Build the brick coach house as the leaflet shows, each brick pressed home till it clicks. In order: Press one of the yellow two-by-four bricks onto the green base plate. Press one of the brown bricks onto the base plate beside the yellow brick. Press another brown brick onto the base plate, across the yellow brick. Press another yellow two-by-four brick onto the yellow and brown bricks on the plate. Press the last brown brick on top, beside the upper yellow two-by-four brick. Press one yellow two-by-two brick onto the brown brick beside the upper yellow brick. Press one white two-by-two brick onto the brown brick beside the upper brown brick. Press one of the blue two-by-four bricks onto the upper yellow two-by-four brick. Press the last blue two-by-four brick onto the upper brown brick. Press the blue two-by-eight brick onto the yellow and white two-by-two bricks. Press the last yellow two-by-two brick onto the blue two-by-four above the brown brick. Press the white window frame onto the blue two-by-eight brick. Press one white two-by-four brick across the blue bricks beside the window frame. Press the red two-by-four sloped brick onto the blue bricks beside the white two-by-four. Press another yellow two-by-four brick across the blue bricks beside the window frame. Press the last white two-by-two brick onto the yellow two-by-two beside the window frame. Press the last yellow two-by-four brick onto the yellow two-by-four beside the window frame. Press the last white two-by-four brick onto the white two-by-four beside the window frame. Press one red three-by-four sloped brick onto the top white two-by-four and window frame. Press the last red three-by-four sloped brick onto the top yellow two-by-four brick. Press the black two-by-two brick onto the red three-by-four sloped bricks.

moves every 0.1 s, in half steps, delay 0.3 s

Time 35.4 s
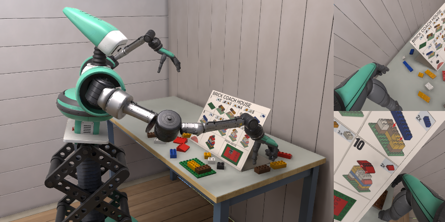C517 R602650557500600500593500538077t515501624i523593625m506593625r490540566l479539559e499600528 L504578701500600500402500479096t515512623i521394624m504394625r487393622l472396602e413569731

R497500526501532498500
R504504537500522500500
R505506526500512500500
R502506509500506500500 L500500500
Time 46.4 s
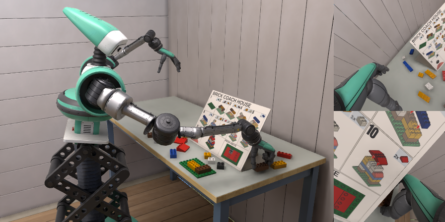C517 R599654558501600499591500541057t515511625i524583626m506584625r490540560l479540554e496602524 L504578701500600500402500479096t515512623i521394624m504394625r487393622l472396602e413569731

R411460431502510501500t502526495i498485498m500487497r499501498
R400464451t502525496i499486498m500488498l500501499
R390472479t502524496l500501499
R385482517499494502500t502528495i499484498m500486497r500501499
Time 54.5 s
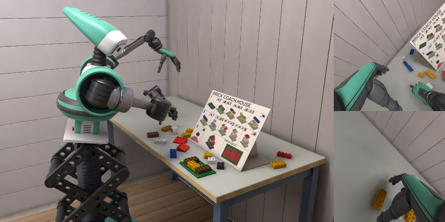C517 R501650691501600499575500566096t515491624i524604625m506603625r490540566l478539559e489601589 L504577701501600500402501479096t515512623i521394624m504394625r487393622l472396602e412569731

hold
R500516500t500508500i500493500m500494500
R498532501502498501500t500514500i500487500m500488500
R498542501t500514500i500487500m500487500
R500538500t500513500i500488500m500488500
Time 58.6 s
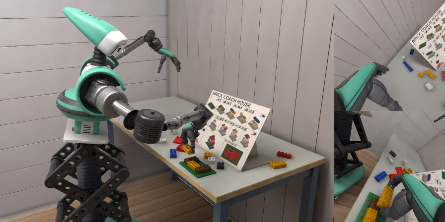C517 R524645581500600501462499592058t515511624i524583625m506583625r490543556l478542551e483588498 L504578700501600500402501479096t515512623i521394624m504394625r487393622l472396602e413569731

hold
hold
hold
hold
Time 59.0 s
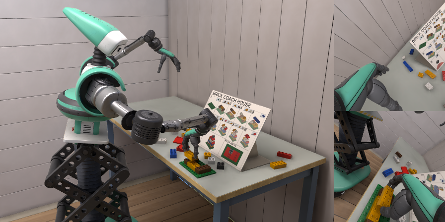C517 R526648574499600501455499589058t515511624i523583625m506583625r490543556l478542551e482589496 L504578700501600500402501479096t515512623i521394624m504394625r487393622l472396602e413569731

hold
R497506503
R494512507500498500500
R495516505
R498514501
R500512500
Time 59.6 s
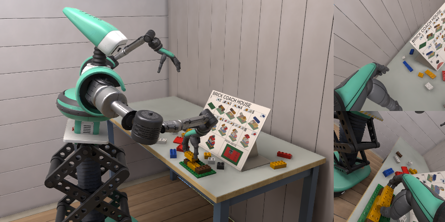C517 R525649574499600501454499589058t515511624i523583625m506583625r490543556l478542551e482589496 L504577700501600500402501479096t515512623i521394624m504394625r487393622l472396602e413569731

R500508500
hold
R500502500
hold
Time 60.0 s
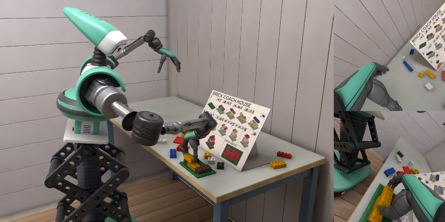C517 R525652574499600501454499589058t515511624i523583625m506583625r490543556l478542551e482590497 L504577700501600500402501479096t515512623i521394624m504394625r487393622l472396602e413569731

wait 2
R500504500
R500510500
R500514500
R500518500
R500522500500500500500
R500526500
R499526498
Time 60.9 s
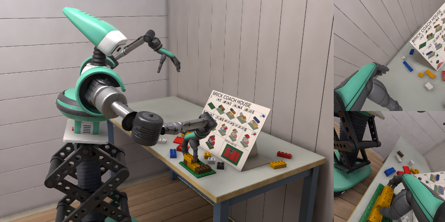C517 R525652574499600501454499589058t515511624i523583625m506583625r490543556l478542551e482590497 L503577700501600500402501479096t515512623i521394624m504394625r487393622l472396602e413569731

R499526498
R499526498
hold
Rt502533494m500486498
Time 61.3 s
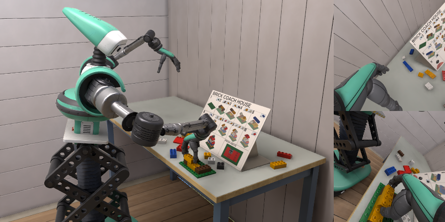C517 R525654575500600501454499589058t515510624i523583625m506583625r490543556l478542551e482591497 L503578700501600500402501479096t515512623i521394624m504394625r487393622l472396602e413569731

R502502499499500502500t502534493i499484498
hold
hold
hold
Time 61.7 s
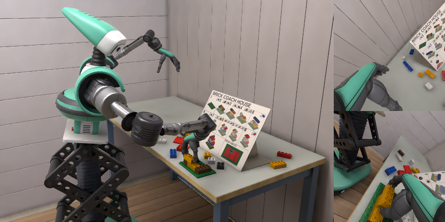C517 R525654575501600501454500589058t515510624i523583625m506582625r490543556l478542551e482591497 L503577701501600500402501479096t515512623i521394624m504394625r487393622l472396602e412569731

hold
Rm499485496
R496504499t502522497i499489499m500490498
R496502499t500505500i500497500m500498500
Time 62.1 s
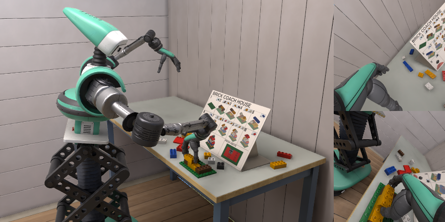C517 R526654575500600500454500589058t515510624i524583625m506583625r490543556l478542551e482591497 L503577700501600500402501479096t515512623i521394624m504394625r487393622l472396602e413569731

Rt500499500i500501500m500501500
R499500498t500499500i500502500m500502500
R499496498t500499500i500502500m500502500
R500486500t500498500i500502500m500502500
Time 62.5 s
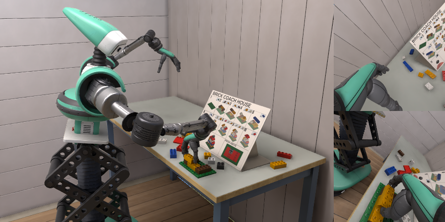C517 R525654575500600501454500589059t514509624i524583625m506584625r490543556l478542551e482591497 L503577700501600500402501479096t515512623i521394624m504394625r487393622l472396602e413569731

R500476500t501493500i500506500m500506500r500499502l500499501
R500466500t501492500i500508500m500508500r500500504l501497503
R500464500t501495500i500505500m500505500r500499504l501498505
R502468501r500497504
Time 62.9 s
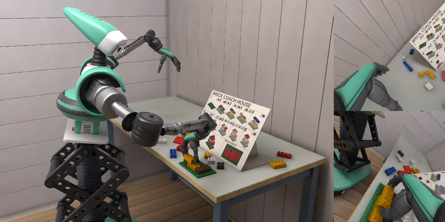C517 R525652574500600500454500589064t514507624i524586625m506586625r490543556l478542551e482591497 L504577700501600500402501479096t515512623i521394624m504394625r487393622l472396602e413569731

R500478500r500498504l500500502
R500490500r500499504l500501503
Rt500501500r500501503
Rr500500502l500500503
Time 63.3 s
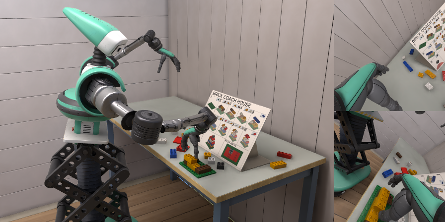C517 R525646574500600500454500589077t515501624i524592625m506592625r490541561l479539555e482589496 L503577700501600500402501479096t515512623i521394624m504394625r487393622l472396602e413569731

Rr500500502
hold
hold
R498500499t500505500i500495500m500496500
Rt500511500i500489500m500490500
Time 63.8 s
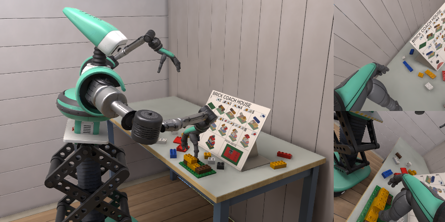C517 R525645574500600500454500589076t515501624i524592625m506592625r490541566l478539559e482589496 L504577700501600500402501479096t515512623i521394624m504394625r487393622l472396602e413569731

R497502497t500513500i500487500m500488500
R497502497t500512500i500487500m500488500
R495504496501500502500t500511500i500488500m500488500
Rt500510500i500488500m500488500
Rt500509500i500488500m500488500
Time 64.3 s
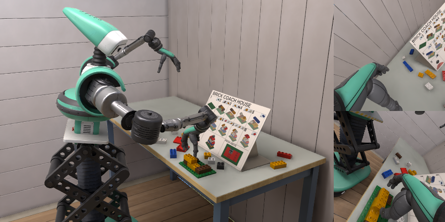C517 R525645574500600500454500589058t515510624i524582625m506584625r490541566l478539559e481589496 L504577700501600500402501479096t515512623i521394624m504394625r487393622l472396602e413569731

Rt500509500i500488500m500488500
Rt500509500i500495500m500493500
Rt500509500i500496500m500495500
Rt500503499i500497499m500498499
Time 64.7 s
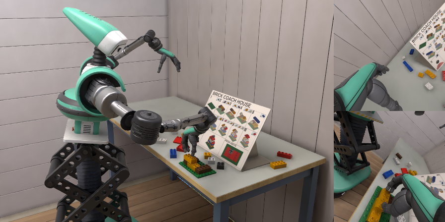C517 R524646574499600501454499589031t515523624i524567625m506569625r490541566l478539559e481589496 L504577700501600500402501479096t515512623i521394624m504394625r487393622l472396602e413569731

Rt501513495i499490497m500491497r500500498l501500499
Rt499502500i500499500m500498500r500499500l501500500
R498502499t500508498i499498499m500497499r500500499l500500499
R498506499t501514495i499495498m499495497r500500497l500500498
